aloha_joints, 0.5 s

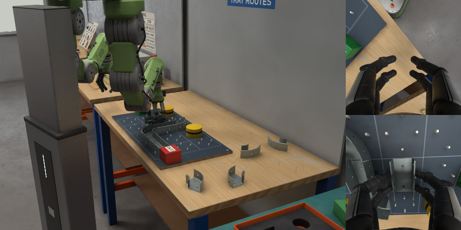R joints -37 -3 38 73 127 139 93, 416 58 865, 0 0 -100, 32 95 0, 49, tips 18 -33 146, 18 32 146, -18 32 146, -18 -33 146. L joints 35 -24 75 63 117 152 22, 391 417 945, 0 0 -100, -50 87 0, 30, tips 18 23 146, 18 -23 147, -18 -23 147, -18 23 147. Torso joints 751. Base. Camera -660 -1224 1475, 64 69 -34, 73 -68 -2
[0.613, -0.415, 1.303, 1.107, 2.038, 2.644, 0.376, 0.24, 0.018, 0.023, 0.146, 0.018, -0.023, 0.147, -0.018, -0.023, 0.147, -0.018, 0.023, 0.147, -0.650, -0.050, 0.666, 1.282, 2.215, 2.426, 1.621, 0.39, 0.018, -0.033, 0.146, 0.018, 0.032, 0.146, -0.018, 0.032, 0.146, -0.018, -0.033, 0.146, 0.751, 0.000, 0.000, 0.000]

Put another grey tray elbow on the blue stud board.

[0.612, -0.416, 1.304, 1.108, 2.037, 2.645, 0.376, 0.24, 0.018, 0.023, 0.146, 0.018, -0.023, 0.147, -0.018, -0.023, 0.146, -0.018, 0.023, 0.147, -0.587, -0.163, 0.883, 1.274, 2.054, 2.631, 1.388, 0.55, 0.018, -0.042, 0.146, 0.018, 0.043, 0.146, -0.018, 0.043, 0.146, -0.018, -0.042, 0.146, 0.751, 0.000, 0.000, 0.000]
